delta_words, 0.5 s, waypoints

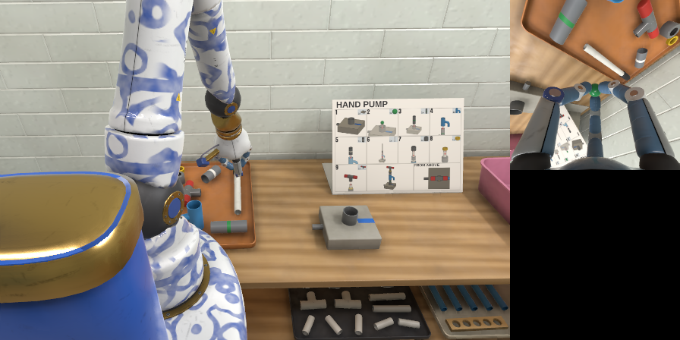R -53 497 785, 6 91 40, -24 -38 90, 14, tips 0 -14 146, 13 7 146, -14 8 146. Base. Camera 1442, -1 54 84, 100 1 0

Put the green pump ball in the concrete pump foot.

R right 129 up 37 near 22 tipaway 6 cw 30 tipleft 2 close 14t500509496i488493493m513491492 B500500500
